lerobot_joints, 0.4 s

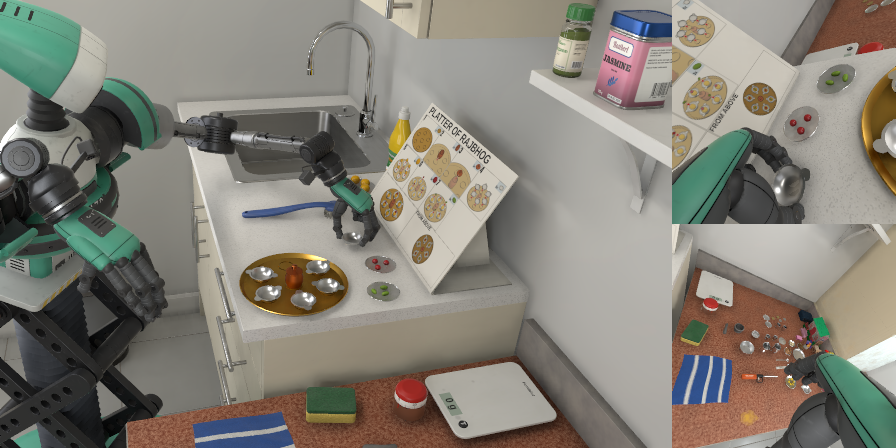R joints 101 91 -55 130 -89 91 -141, 382 -317 249, 0 0 -100, 100 0 0, 96, tips 15 -12 123, 21 106 124, 4 106 125, -13 107 122, -28 104 102. L joints 46 61 -33 103 55 -70 24, 561 323 25, 0 0 -100, -100 8 0, 43, tips 15 -17 125, 24 -75 125, 6 -75 125, -10 -40 65, -21 -39 59. Torso joints 249. Base. Camera 847 -973 813, -21 84 -50, 96 28 6
{"right_j1.pos": 100.7, "right_j2.pos": 91.3, "right_j3.pos": -55.5, "right_j4.pos": 129.7, "right_j5.pos": -88.5, "right_j6.pos": 90.7, "right_j7.pos": -141.4, "right_grip.pos": 100, "right_thumb_x.pos": 15.0, "right_thumb_y.pos": -12.1, "right_thumb_z.pos": 123.1, "right_index_x.pos": 21.1, "right_index_y.pos": 105.7, "right_index_z.pos": 124.2, "right_middle_x.pos": 4.0, "right_middle_y.pos": 106.3, "right_middle_z.pos": 125.3, "right_ring_x.pos": -12.5, "right_ring_y.pos": 106.7, "right_ring_z.pos": 121.6, "right_little_x.pos": -28.1, "right_little_y.pos": 104.4, "right_little_z.pos": 102.2, "left_j1.pos": 45.6, "left_j2.pos": 61.0, "left_j3.pos": -32.6, "left_j4.pos": 102.8, "left_j5.pos": 55.3, "left_j6.pos": -70.1, "left_j7.pos": 23.8, "left_grip.pos": 44, "left_thumb_x.pos": 15.2, "left_thumb_y.pos": -17.2, "left_thumb_z.pos": 124.5, "left_index_x.pos": 23.8, "left_index_y.pos": -74.5, "left_index_z.pos": 125.4, "left_middle_x.pos": 6.3, "left_middle_y.pos": -75.2, "left_middle_z.pos": 125.3, "left_ring_x.pos": -9.7, "left_ring_y.pos": -40.1, "left_ring_z.pos": 64.8, "left_little_x.pos": -21.1, "left_little_y.pos": -38.8, "left_little_z.pos": 58.6, "t1.pos": 249.1, "forward.pos": 0.0, "left.pos": 0.0, "turn_left.pos": 0.0}

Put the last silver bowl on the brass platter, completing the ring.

{"right_j1.pos": 100.7, "right_j2.pos": 91.3, "right_j3.pos": -55.5, "right_j4.pos": 129.6, "right_j5.pos": -88.5, "right_j6.pos": 90.6, "right_j7.pos": -141.4, "right_grip.pos": 100, "right_thumb_x.pos": 14.9, "right_thumb_y.pos": -12.0, "right_thumb_z.pos": 123.1, "right_index_x.pos": 21.1, "right_index_y.pos": 105.6, "right_index_z.pos": 124.3, "right_middle_x.pos": 3.9, "right_middle_y.pos": 106.3, "right_middle_z.pos": 125.3, "right_ring_x.pos": -12.6, "right_ring_y.pos": 106.7, "right_ring_z.pos": 121.6, "right_little_x.pos": -28.2, "right_little_y.pos": 104.3, "right_little_z.pos": 102.2, "left_j1.pos": 46.4, "left_j2.pos": 58.9, "left_j3.pos": -34.2, "left_j4.pos": 116.2, "left_j5.pos": 43.4, "left_j6.pos": -84.9, "left_j7.pos": 49.4, "left_grip.pos": 41, "left_thumb_x.pos": 15.2, "left_thumb_y.pos": -18.5, "left_thumb_z.pos": 124.4, "left_index_x.pos": 23.7, "left_index_y.pos": -74.3, "left_index_z.pos": 125.4, "left_middle_x.pos": 6.3, "left_middle_y.pos": -74.9, "left_middle_z.pos": 125.3, "left_ring_x.pos": -9.7, "left_ring_y.pos": -40.2, "left_ring_z.pos": 64.6, "left_little_x.pos": -20.8, "left_little_y.pos": -38.6, "left_little_z.pos": 59.2, "t1.pos": 249.1, "forward.pos": 0.0, "left.pos": 0.0, "turn_left.pos": 0.0}
